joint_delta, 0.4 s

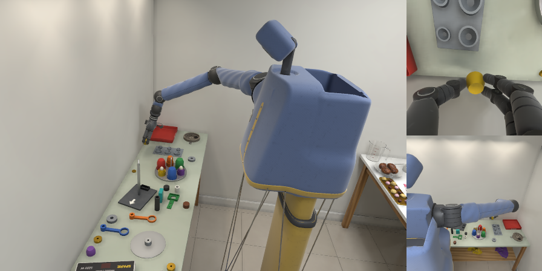R joints 66 69 -94 70 -47 3 5, 760 -776 885, 26 5 -96, 5 100 7, 31, tips 0 -27 175, 15 27 177, -15 25 178. Torso joints 922. Base. Camera 407 1218 1979, -3 -89 -46, -100 -1 8

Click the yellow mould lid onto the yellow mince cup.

R513549515669466389721485t500522491i500482494m500482493 B500500500
